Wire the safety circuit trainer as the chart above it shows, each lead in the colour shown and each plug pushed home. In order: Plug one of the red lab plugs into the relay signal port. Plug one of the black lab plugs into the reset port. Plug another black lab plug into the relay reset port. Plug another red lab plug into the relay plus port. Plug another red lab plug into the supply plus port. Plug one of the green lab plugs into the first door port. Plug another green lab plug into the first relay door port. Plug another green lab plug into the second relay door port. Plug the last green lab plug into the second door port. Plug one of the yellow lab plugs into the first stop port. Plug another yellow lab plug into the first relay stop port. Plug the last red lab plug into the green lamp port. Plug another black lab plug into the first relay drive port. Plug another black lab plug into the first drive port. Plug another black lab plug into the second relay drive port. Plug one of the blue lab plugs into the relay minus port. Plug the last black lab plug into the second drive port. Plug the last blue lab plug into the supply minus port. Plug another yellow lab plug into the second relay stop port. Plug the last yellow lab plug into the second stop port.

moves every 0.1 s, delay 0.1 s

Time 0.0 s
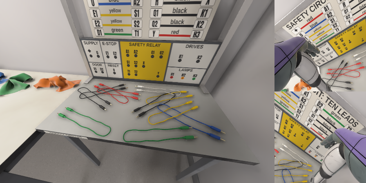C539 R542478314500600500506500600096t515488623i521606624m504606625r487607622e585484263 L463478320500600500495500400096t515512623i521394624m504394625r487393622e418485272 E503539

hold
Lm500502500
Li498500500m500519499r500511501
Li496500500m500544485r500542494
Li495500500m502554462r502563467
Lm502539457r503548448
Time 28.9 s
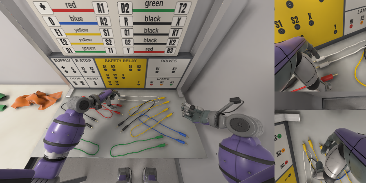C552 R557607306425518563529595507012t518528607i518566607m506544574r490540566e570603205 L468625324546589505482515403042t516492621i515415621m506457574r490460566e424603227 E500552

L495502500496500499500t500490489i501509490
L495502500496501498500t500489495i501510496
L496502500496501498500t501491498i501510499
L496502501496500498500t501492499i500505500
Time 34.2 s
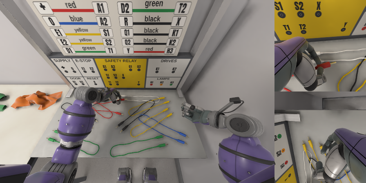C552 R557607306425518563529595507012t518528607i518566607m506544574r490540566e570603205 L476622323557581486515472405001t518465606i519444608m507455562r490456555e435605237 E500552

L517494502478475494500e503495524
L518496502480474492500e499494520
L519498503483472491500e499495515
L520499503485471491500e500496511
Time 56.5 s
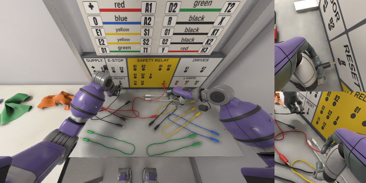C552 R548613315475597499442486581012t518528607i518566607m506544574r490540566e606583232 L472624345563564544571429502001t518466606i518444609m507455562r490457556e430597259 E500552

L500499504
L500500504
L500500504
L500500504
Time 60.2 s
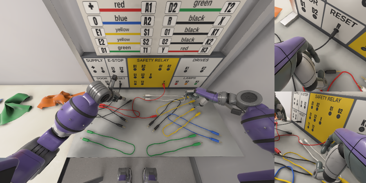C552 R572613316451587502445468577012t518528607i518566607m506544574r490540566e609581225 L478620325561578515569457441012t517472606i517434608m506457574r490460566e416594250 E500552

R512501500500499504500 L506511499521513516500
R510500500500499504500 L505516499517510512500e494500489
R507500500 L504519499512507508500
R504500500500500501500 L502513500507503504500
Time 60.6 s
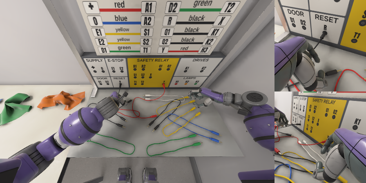C552 R578613316445584502446463575012t518528607i518566607m506544574r490540566e608582227 L480626325544585529561496421012t517472606i517434608m506457574r490460566e414595246 E500552

hold
L500500500500500500500
hold
hold
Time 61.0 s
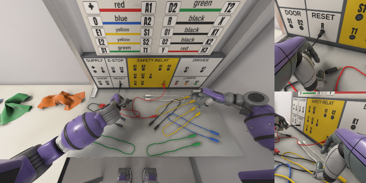C552 R578613316445583502446463576012t518528607i518566607m506544574r490540566e608582227 L481629325542585532560500420012t517472606i517434608m506457574r490460566e414595245 E500552

L505505504500498500500
L510511507500497500500
L512516508
L510517508500499500500
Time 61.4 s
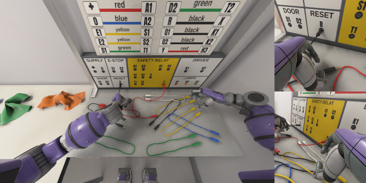C552 R578613316445583502446463576012t518528607i518566607m506544574r490540566e608582227 L483632327542585533562500421012t517472606i517434608m506457574r490460566e419597246 E500552

L507517505
L503514502
L501508500
hold
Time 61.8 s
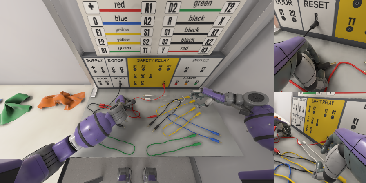C552 R578613316445583502446463576012t518528607i518566607m506544574r490540566e608581227 L486638329542585533562500421012t517472606i517434608m506457574r490460566e422599246 E500552

hold
Li500501500
Lt500495500i500505500
hold
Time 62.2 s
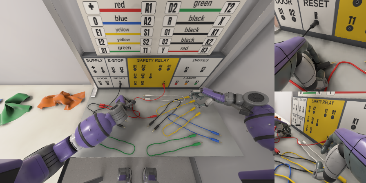C552 R578613316445583502446463576012t518528607i518566607m506544574r490540566e608582227 L486638329541585533562500422010t517471606i518436608m506457574r490460566e422599246 E500552

Li501505500
Li501505500
Lt500499500i501505500
Lt500498500i500505500
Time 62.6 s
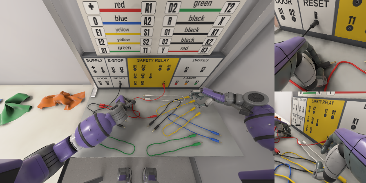C552 R578613316445583502446463576012t518528607i518566607m506544574r490540566e608582227 L486638329541585533562500422003t518467606i519441608m506457573r490460566e422599246 E500552

Lt500498499i500504498
Lt501489494i502511493m500499498r500500497
Lt502481489i504518488m501500497
Lt502482491m501500497r500500497
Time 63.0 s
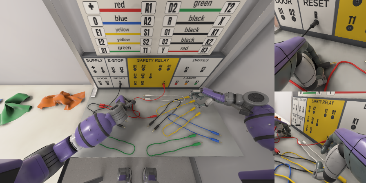C552 R578613316445583502446463576012t518528607i518566607m506544574r490540566e608582227 L486638329541585533562500421001t518466605i519443607m506457572r490459564e422599246 E500552

Lt502486493i503514492m500500497r500500497
Lt502484492i504516491m500500497r500500497
Lt502482490i504517489m500500497r500500497
Lt502480488i504519487m500500497r500499497
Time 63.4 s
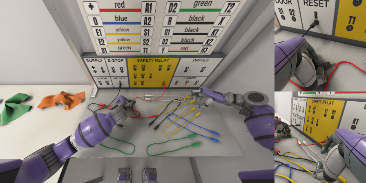C552 R578613316445583502446463576012t518528607i518566607m506544574r490540566e608582227 L486638329541585533562500421000t518465606i519444608m507457568r490459561e422599246 E500552

Lm500500497
L493498494m500500497r500499498
L482492485m500499498r500499498e478493490
L476481477500499498500t502483489i503517488m500499498e470488485
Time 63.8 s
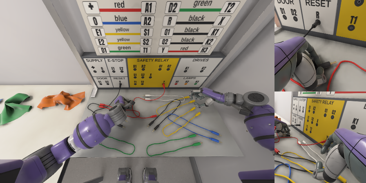C552 R578613316445583502446463576012t518528607i518566607m506544574r490540566e608581226 L482636326541585533562500422000t518465606i519444608m507456564r490458557e418597244 E500552

L477470471498497495500t502485492i503515491r500499498e469487482
L490468477495493488500t502483490i503517489m500499499e483493486
L507474489492487479500t503482489i504518487e504504494
L520479500491482475500t502481488i504519486e523513500
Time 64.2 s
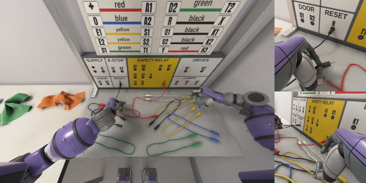C552 R578613316445583502446463576012t518528607i518566607m506544574r490540566e608582227 L478625317550580532567488427000t518465606i519444608m507455563r490457555e410594238 E500552

L527483505490479475500e536519504
L534483509490477475500e548521509
L540483512491477477500e559519513
L546482516491477481500e568513520
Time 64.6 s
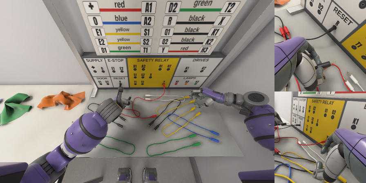C552 R578613316445583502446463576012t518528607i518566607m506544574r490540566e608581227 L491617320566563541575452455001t518465606i519444608m507455562r490457555e424601240 E500552

L551483520489478484500e574505527
L555484527486480488500e574492540
L555485534484484493500e559475557
L545488537487490497500t502480488i504520486e536466561
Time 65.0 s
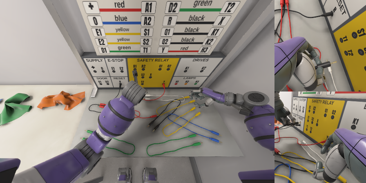C552 R578613316445583502446463576012t518528607i518566607m506544574r490540566e608581227 L516609332563559551571430493001t518465606i519444608m507455562r490457555e460600259 E500552

L527495537492496499500e514467549
R499500500 L512498529e503477532
L503499514500500500500e499490514
hold
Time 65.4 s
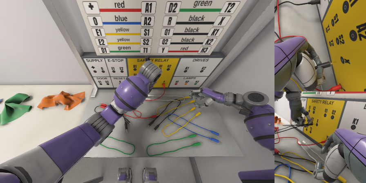C552 R578613316445583502446463576012t518528607i518566607m506544574r490540566e608581226 L524608343561562549571429501000t517465606i519444608m507455562r490457555e464591272 E500552

Lt502484491i503517490
L499500500500500500500t502488494i503513493m500500499r500499499
Lt501490495i502511494r500499500
hold
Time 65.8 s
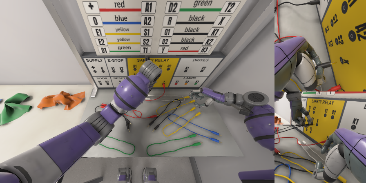C552 R578613316445583502446463576012t518528607i518566607m506544574r490540566e608581227 L523607343561562549571429501001t517465606i518444609m507455562r490456555e464590273 E500552

Lr500500501
hold
hold
hold
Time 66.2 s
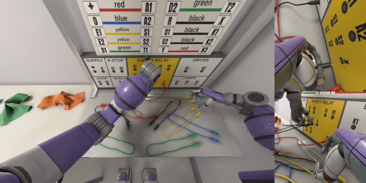C552 R578613316445583502446463576012t518528607i518566607m506544574r490540566e608581227 L523607343561562549571429501001t517465607i520444609m507455562r490456556e464590273 E500552

L500501501
L500501502498499500500e499496504
L501501504497497500500e499493507
L500501504497497500500e499493508
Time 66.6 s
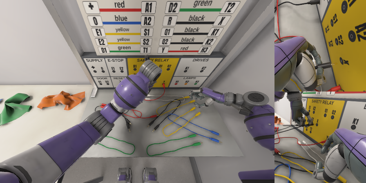C552 R578613316445583502446463576012t518528607i518566607m506544574r490540566e608582227 L523608344561563549571429503001t517465607i520444609m507455562r490456556e464590274 E500552

L500501504497498500500e499494507
L500500504498497500500e500493508
L501500504498498500500e499493507
L500500505e498494507
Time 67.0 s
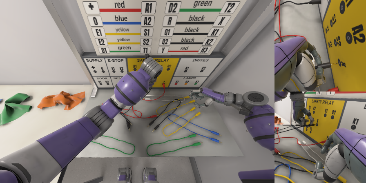C552 R578613316445583502446463576012t518528607i518566607m506544574r490540566e608582227 L524608346559565549571430509001t517465607i520444609m507455562r490456556e463586278 E500552

L500500505e497494507
L500500505e496494507
L500499505e496494506
L500500505e497495506
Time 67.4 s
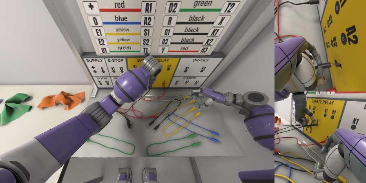C552 R578613316445583502446463576012t518528607i518566607m506544574r490540566e608582227 L523608348559565549571430509001t517465607i520444609m507455562r490456556e462584280 E500552

L500500506e497494506
L500500506t502487493i501513492m500500501e497494506
L500499507t503485492i502515490e497493507
L500500508t503483491i502516489e497493507
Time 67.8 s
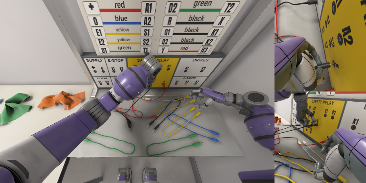C552 R578613316445583502446463576012t518528607i518566607m506544574r490540566e608581227 L523608350559565549571430509001t516465606i519444609m507455562r490456556e461582283 E500552

L500500508t504482489i504518488e498493506
L500500508t505480488i505519487
L500500510t505479487i504520485
L500501511i505520486
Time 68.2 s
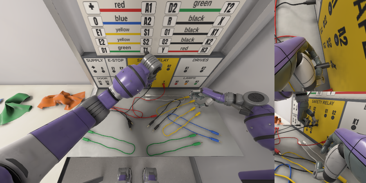C552 R578613316445583502446463576012t518528607i518566607m506544574r490540566e608582227 L524608351559565548571430509000t514465606i518444608m507455562r490456556e460580285 E500552

L500500512
hold
hold
hold
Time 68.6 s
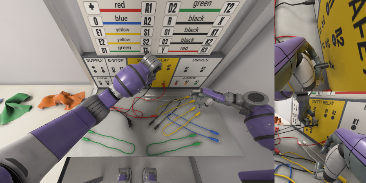C552 R578613316445583502446463576012t518528607i518566607m506544574r490540566e608582227 L524608352559565548571430509000t513464605i518444608m507455562r490456556e460579285 E500552

L500501509
L500501502
hold
hold
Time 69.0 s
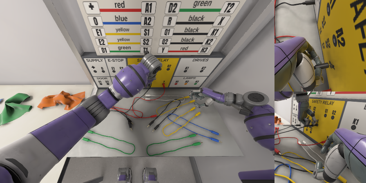C552 R578613316445583502446463576012t518528607i518566607m506544574r490540566e608582227 L523608351559565549570430509000t513464606i518444608m507455562r490456556e460580284 E500552

hold
hold
hold
hold
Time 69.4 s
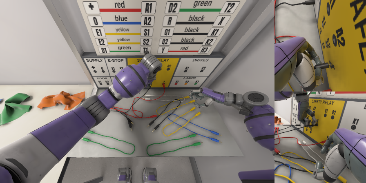C552 R578613316445583502446463576012t518528607i518566607m506544574r490540566e608582227 L523608352559565549571430509000t513464606i518444608m507455562r490456556e460580285 E500552

hold
hold
hold
hold
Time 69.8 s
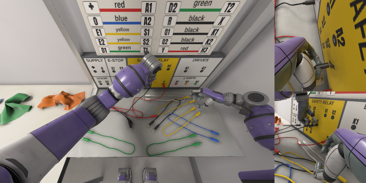C552 R578613316445583502446463576012t518528607i518566607m506544574r490540566e608582227 L523608352559565548571430509000t513464606i518444608m507455562r490456556e460580285 E500552

L501501504
L501500506
L500500508
L500500510e500494505
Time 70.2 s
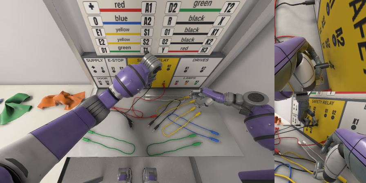C552 R578613316445583502446463576012t518528607i518566607m506544574r490540566e608582227 L524608352559565548571430509000t513464605i518444608m507455562r490456556e460579285 E500552

L500500512e499492506
L500500514e501493505
L500501514e503494504
L501501510
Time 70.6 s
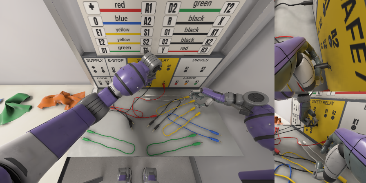C552 R578613316445583502446463576012t518528607i518566607m506544574r490540566e608582227 L523608354559565548571430509000t512464605i518444608m507455562r490456556e460578287 E500552

hold
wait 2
R500500501 L500501505t507483491i504518488
R499500500 L500500500500500500500t503493497i502508496
R495500500498501499500 L495495491t500500499i500501500
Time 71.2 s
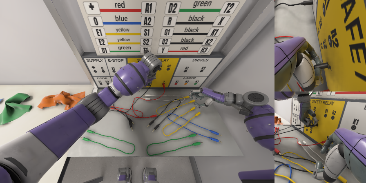C552 R578613316445583502446463576012t518528607i518566607m506544574r490540566e608582227 L523608354559565549570430509000t512464605i518444608m507455562r490456556e460578286 E500552

R489501500496503497500 L488489482t499501500i499499500
R476501500490506494500 L476485470501502500500t499502500i500499499
R462501501484509492500 L466483465502504499500t500504500i499494499m500501502r500501502e460514488
R449502503481512491500 L458485466503508498500t503507501i499491500m500501506r500501505e449512484
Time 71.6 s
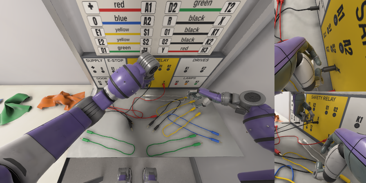C552 R570613315450587495449475582012t518528607i518566607m506544574r490540566e610578226 L516603344559564548570429507003t512466605i519442608m507455563r490456556e448583282 E500552

R440503503481514492500e499499522 L453487468505513497500t504505501i499493500m500502507r500501505e441510478
R435503503483515494500e486514528 L451489471506516496500t504502501m500501507r500501505e436507471
R432503503485515496500e473525532 L450490473506517496500m500500505r500501504e434501466
R430503504488514498500e462531532 L449490476506517495500m500499504r500502504e433493461
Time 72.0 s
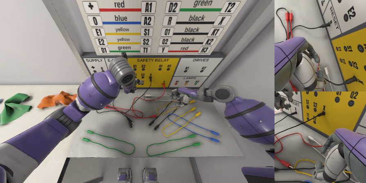C552 R548615315457589482463501593012t518528607i518566607m506544574r490540566e609580234 L499598332569559542567427491011t516472606i517434608m507457570r490458561e429586274 E500552

R428503504491514499500 L448491478506517495500e433486455
R428504503493513500500 L449493480505516494500r500501502e437478452
R429504503495513501500 L450493482504516494500e442470450
R429505503498514501500 L450493483503516493500
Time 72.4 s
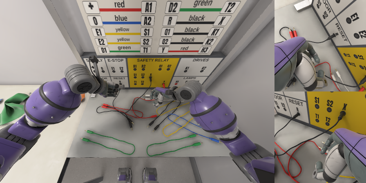C552 R518616317455586477482516597012t518528607i518566607m506544574r490540566e590593247 L478594321582550529557424470011t517471607i517434608m507456574r490460565e401580255 E500552

R428506503500514501500 L450493484503516493500
R429508502503514501500e441515507 L450493485502516493500
R430509502505515501500e452505512 L450493487502517492500e474454465
R433512503509515501500e455501510 L453494488501518491500e486469475
